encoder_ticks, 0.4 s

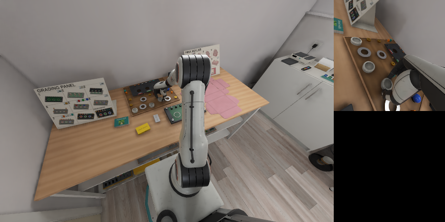R joints 20 34 98 42 43 -105, 689 -100 29, 0 1 -100, 84 54 0, 23, tips 21 35 176, 21 96 178, 9 62 95, -14 57 84, -30 57 76. Torso joints 471. Base. Camera 12 126 732, 58 -25 -78, -40 -92 0
2276,2432,3160,2529,2540,856,23,21,35,176,21,96,178,9,62,95,-14,57,84,-30,57,76,471,0,0,2048

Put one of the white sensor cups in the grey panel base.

2284,2364,3193,2492,2556,892,8,22,47,174,23,85,176,9,63,91,-14,59,81,-30,58,73,471,0,0,2048
